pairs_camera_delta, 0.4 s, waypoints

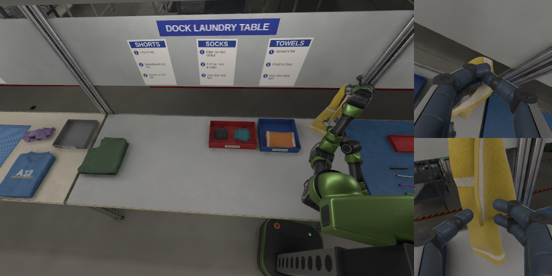R 817 -119 1203, 32 -69 65, 95 24 -21, 26, tips 0 -22 145, 12 22 146, -12 22 146. L 826 -292 1066, 15 -40 91, 92 -29 -28, 0, tips 0 5 145, 12 1 144, -12 -8 146. Base. Camera 1248, -5 -55 -83

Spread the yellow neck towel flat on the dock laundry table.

R: position x=+4 y=-12 z=+8 rotation rx=+0.0 ry=+0.0 rz=+0.1 grip=-1 thumb thumb_x=+0 thumb_y=+0 thumb_z=+1 index index_x=+0 index_y=-1 index_z=+0 middle middle_x=+0 middle_y=-1 middle_z=+0 | L: position x=+0 y=+0 z=+0 thumb thumb_x=+0 thumb_y=-25 thumb_z=-15 index index_x=+0 index_y=+13 index_z=-7 middle middle_x=+0 middle_y=+21 middle_z=-10 | base forward=+0 left=+0 turn_left=+0.0
